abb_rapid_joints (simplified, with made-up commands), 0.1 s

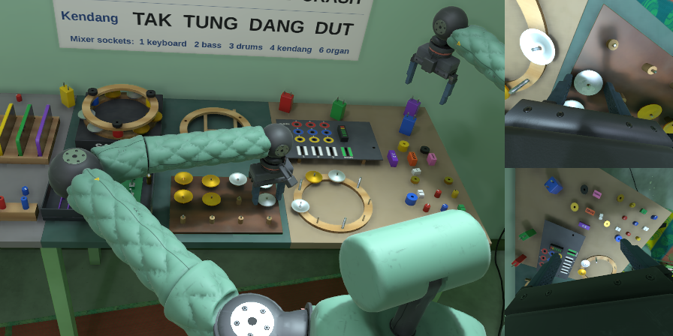R joints 109 30 -93 73 -77 100 -94, 922 -172 281, 0 0 -100, -68 -73 0, 110. L joints 94 56 -95 121 91 -87 -89, 659 233 26, 0 0 -100, -43 90 0, 60. Torso joints 519. Base. Camera -487 271 1166, 74 1 -67, 10 -99 10
T_ROB_R: MoveAbsJ [108.8,30.2,-93.2,72.7,-76.6,100.3,-93.7], v10, fine, tool0;
T_ROB_R: g_MoveTo 110.0;
T_ROB_L: MoveAbsJ [94.4,55.7,-95.3,120.6,91.1,-87.1,-89.5], v10, fine, tool0;
T_ROB_L: g_MoveTo 60.1;
Set_torso [518.8];
Set_base [0.0,0.0,0.0];

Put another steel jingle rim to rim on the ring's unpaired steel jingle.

T_ROB_L: MoveAbsJ [94.3,55.8,-95.3,120.7,90.8,-87.0,-89.4], v10, fine, tool0;
